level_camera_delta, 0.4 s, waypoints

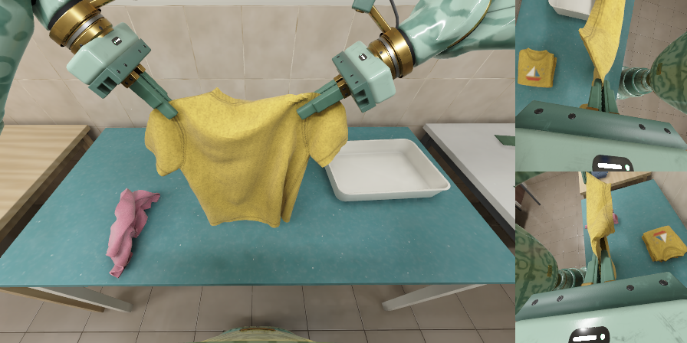R 83 194 315, -79 61 -1, -1 0 100, 3. L -152 190 311, 53 84 1, 0 1 -100, 3. Base. Head 0 49. Camera 645, 0 75 66, 100 0 0

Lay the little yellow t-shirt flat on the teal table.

R506504501499501505497 L494497500500500500498 B500500500 E500500
